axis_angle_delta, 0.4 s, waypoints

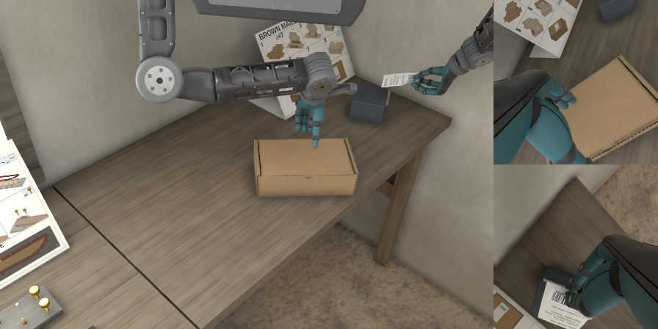R 477 -409 168, 43 84 -33, -5 -34 -94, 0, tips 15 39 124, 22 49 125, 3 50 125, -12 47 122. L 81 -98 194, -24 -4 -97, -95 -21 24, 93, tips 15 7 124, 21 -101 126, 4 -101 125, -12 -102 122. Base. Camera -967 -103 966, 75 13 -65, 17 -98 1

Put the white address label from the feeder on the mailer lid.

right position: 0.0 0.2 -0.1; rotation: 0.76 0.02 0.65 0.4; thumb: 0.1 1.4 -0.5; index: -0.2 -1.0 -0.4; middle: 0.1 -0.4 -0.2; ring: 0.0 0.0 0.0
left position: 0.0 0.1 0.0; rotation: 0.96 -0.28 -0.01 0.1; gripper: 9.3; thumb: 0.0 0.1 0.0; middle: 0.0 0.1 0.1; ring: 0.0 0.0 0.0
base: 0.0 0.0 0.0
